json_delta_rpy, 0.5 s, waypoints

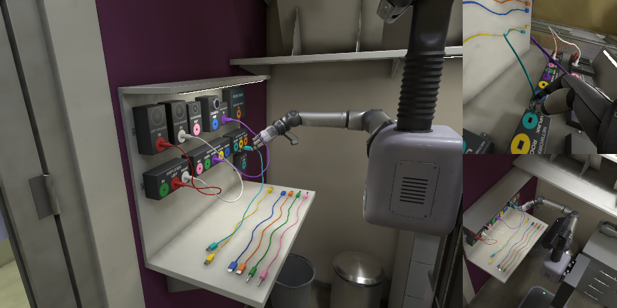R 536 -332 221, 79 0 -62, 6 99 9, 0, tips 12 31 105, 14 45 106, 6 37 55, -8 36 48. Base. Camera 143 675 534, 42 -86 -30, -90 -43 -4

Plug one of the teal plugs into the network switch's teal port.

{"arm": {"position": {"x": 31.7, "y": -7.1, "z": 0.1}, "rotation": {"roll": -0.9, "pitch": 4.9, "yaw": -1.3}, "thumb": {"thumb_x": 1.3, "thumb_y": 10.2, "thumb_z": -2.9}, "index": {"index_x": 1.6, "index_y": -10.5, "index_z": -3.1}, "middle": {"middle_x": 0.0, "middle_y": 0.0, "middle_z": 0.8}, "ring": {"ring_x": 0.0, "ring_y": 0.0, "ring_z": -0.1}}, "base": {"forward": 0.1, "left": 0.0, "turn_left": 0.0}}
